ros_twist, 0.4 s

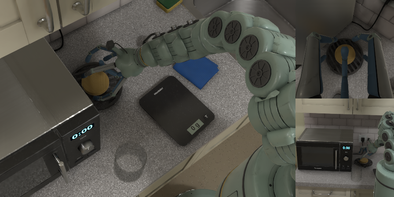R 363 -557 93, 59 -34 -74, -81 -22 -54, 97, tips 0 -48 191, 46 -15 192, 45 62 192, 23 -32 116, -73 -24 191. Camera 514 20 1114, -25 -39 -89, -93 34 11

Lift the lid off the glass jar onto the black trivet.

twist: {linear: {x: -0.066, y: 0.039, z: 0.149}, angular: {x: 0.02, y: 0.01, z: 0.01}}
gripper: {position: 0.097}
thumb: {thumb_x: 0.000, thumb_y: 0.000, thumb_z: 0.000}
index: {index_x: 0.000, index_y: 0.000, index_z: 0.000}
middle: {middle_x: 0.000, middle_y: 0.000, middle_z: 0.000}
ring: {ring_x: 0.000, ring_y: 0.000, ring_z: 0.000}
little: {little_x: 0.000, little_y: 0.000, little_z: 0.000}
